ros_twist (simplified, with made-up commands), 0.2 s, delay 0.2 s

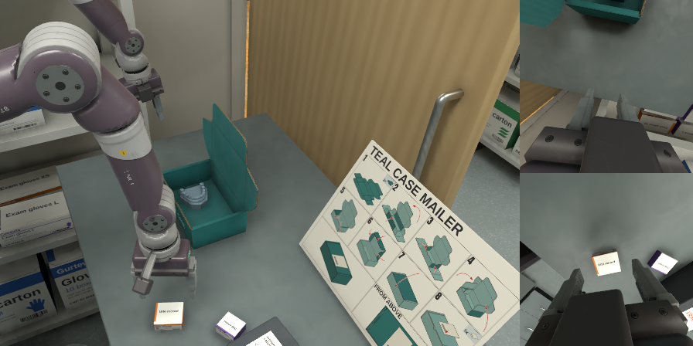R 390 -250 81, 2 1 -100, 89 -45 1, 83. L 516 234 149, 14 1 -99, -99 0 -14, 40. Base. Camera 266 -808 846, 38 67 -64, 89 -46 4

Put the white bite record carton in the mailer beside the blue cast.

right_twist: {linear: {x: -0.002, y: 0.002, z: -0.001}, angular: {x: 0.02, y: 0.00, z: 0.03}}
right_gripper: {position: 0.083}
left_twist: {linear: {x: 0.000, y: 0.003, z: -0.001}, angular: {x: 0.00, y: 0.00, z: 0.00}}
left_gripper: {position: 0.040}
cmd_vel: {linear: {x: 0.000, y: 0.000}, angular: {z: 0.00}}
